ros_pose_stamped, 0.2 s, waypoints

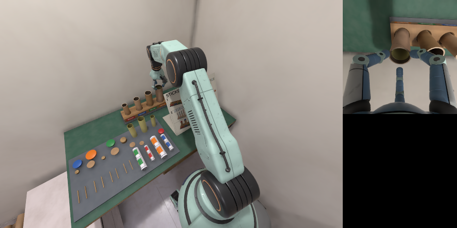R 659 -136 190, 16 -7 -98, 50 87 2, 50, tips 0 -34 146, 29 17 146, -27 15 146. Base. Camera 34 168 700, 53 -35 -77, -56 -83 0
pose: {position: {x: 0.6594, y: -0.1358, z: 0.1901}, orientation: {x: 0.258, y: 0.962, z: -0.014, w: 0.088}}
gripper: {position: 0.0496}
thumb: {thumb_x: 0.0000, thumb_y: -0.0337, thumb_z: 0.1462}
index: {index_x: 0.0290, index_y: 0.0165, index_z: 0.1457}
middle: {middle_x: -0.0274, middle_y: 0.0151, middle_z: 0.1461}
base: {forward: 0.0000, left: 0.0000, turn_left: 0.000}

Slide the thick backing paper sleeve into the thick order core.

pose: {position: {x: 0.6594, y: -0.1357, z: 0.1903}, orientation: {x: 0.258, y: 0.962, z: -0.014, w: 0.088}}
gripper: {position: 0.0530}
thumb: {thumb_x: 0.0000, thumb_y: -0.0343, thumb_z: 0.1462}
index: {index_x: 0.0296, index_y: 0.0171, index_z: 0.1458}
middle: {middle_x: -0.0304, middle_y: 0.0171, middle_z: 0.1461}
